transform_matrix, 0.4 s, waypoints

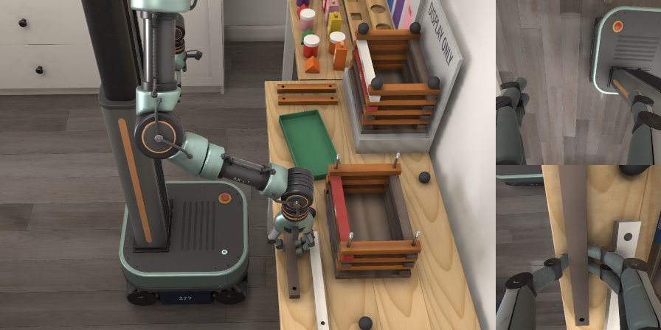R 323 -451 821, 0 0 -100, 100 1 0, 18, tips 0 -18 144, 12 17 146, -12 17 146. L 0 300 677, 0 0 -100, 0 -100 0, 126, tips 0 75 145, 12 -74 147, -12 -74 147. Base. Camera 197 -1204 2044, 2 64 -77, 100 -2 1
right matrix: -0.013 1.000 0.000 0.323 1.000 0.013 0.000 -0.451 0.000 0.000 -1.000 0.821; gripper: 0.018; thumb: 0.000 -0.018 0.144; index: 0.012 0.017 0.146; middle: -0.012 0.017 0.146
left matrix: 1.000 0.000 -0.001 0.000 0.000 -1.000 0.002 0.300 -0.001 -0.002 -1.000 0.677; gripper: 0.126; thumb: 0.000 0.075 0.145; index: 0.012 -0.074 0.147; middle: -0.012 -0.074 0.147
base: 0.000 0.000 0.000

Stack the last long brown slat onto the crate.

right matrix: -0.013 1.000 0.000 0.333 1.000 0.013 -0.001 -0.446 -0.001 0.000 -1.000 0.885; gripper: 0.003; thumb: 0.000 0.010 0.130; index: 0.012 -0.006 0.137; middle: -0.012 -0.004 0.137
left matrix: 1.000 0.000 -0.002 0.000 0.000 -1.000 0.001 0.300 -0.002 -0.001 -1.000 0.677
